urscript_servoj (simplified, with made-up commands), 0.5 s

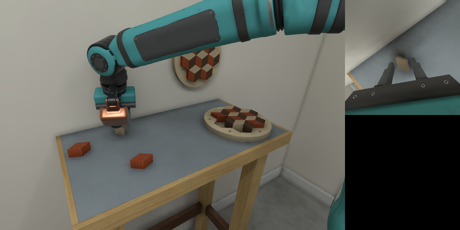R joints -47 4 104 -13 64 -121, 543 444 36, 25 -3 -97, -12 -99 0, 45. Camera -51 461 342, 85 -28 -44, -30 -95 2
servoj([-0.8149, 0.0613, 1.8228, -0.2341, 1.1100, -2.1146])
rq_move(151)

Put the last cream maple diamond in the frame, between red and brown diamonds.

servoj([-0.8153, 0.0562, 1.8033, -0.2312, 1.1354, -2.1208])
rq_move(202)
